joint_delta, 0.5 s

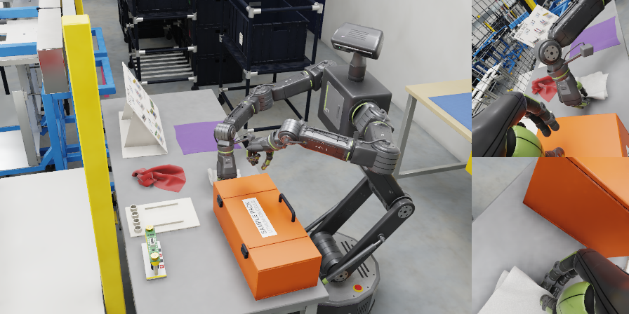R joints 79 -7 -82 44 83 -79 -40, 540 64 32, 0 -42 -91, 1 91 -42, 0, tips 16 42 123, 24 58 125, 6 56 124, -10 43 56, -22 42 51. L joints 117 68 -106 101 119 -59 -26, 482 263 238, 5 -7 -100, -58 81 -9, 21, tips 15 -29 125, 23 -65 126, 6 -65 125, -10 -40 66, -22 -39 59. Torso joints 419. Base. Camera 965 1687 1257, -22 -80 -55, -97 25 3

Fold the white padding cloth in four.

R500501500501500500501521t499486502i500507501m500510501r500498508l501498506 L500500500500500500500501t500501500i500500500m499500500r500500500l500500500 B500500500
